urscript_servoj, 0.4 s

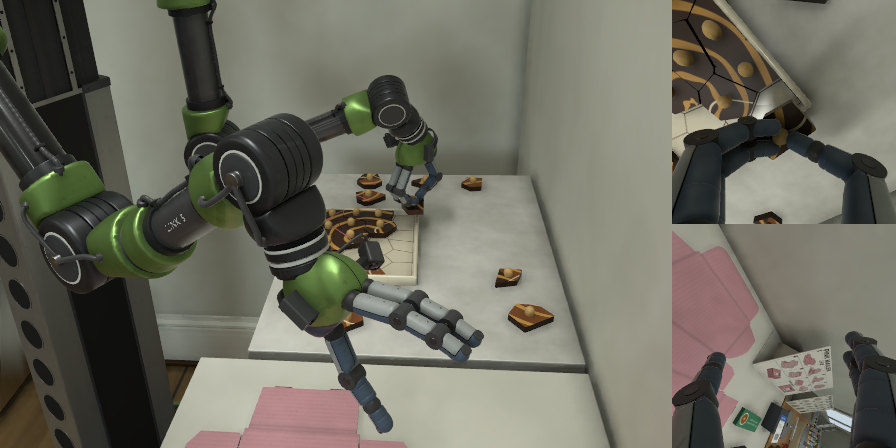R joints 1 34 92 0 -108 -1, 774 -233 268, 85 -1 -53, 53 1 85, 126, tips 0 -75 146, 12 74 147, -12 74 147. L joints 32 -5 116 -23 -80 -143, 391 458 53, -1 -3 -100, 33 94 -3, 5, tips 0 11 128, 12 -12 130, -12 -11 130. Torso joints 646. Base. Camera 1006 -660 687, -52 71 -47, 82 57 -4
servoj([0.0181, 0.5903, 1.6053, -0.0055, -1.8801, -0.0167]) # right
rq_move(0) # right
set_thumb([0.000, -0.075, 0.146]) # right
set_index([0.012, 0.074, 0.147]) # right
set_middle([-0.012, 0.074, 0.147]) # right
servoj([0.5509, -0.0935, 2.0308, -0.4073, -1.3962, -2.4990]) # left
rq_move(245) # left
set_thumb([0.000, 0.011, 0.128]) # left
set_index([0.012, -0.012, 0.130]) # left
set_middle([-0.012, -0.011, 0.130]) # left
set_torso([0.646])
set_base([0.000, 0.000, 0.0000])

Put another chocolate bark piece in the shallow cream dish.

servoj([0.0179, 0.5909, 1.6032, -0.0056, -1.8791, -0.0165]) # right
servoj([0.5537, -0.1490, 2.0607, -0.4072, -1.3772, -2.4941]) # left
rq_move(255) # left
set_thumb([0.000, 0.007, 0.126]) # left
set_index([0.012, -0.007, 0.128]) # left
set_middle([-0.012, -0.008, 0.128]) # left
set_base([0.000, 0.000, -0.0002])
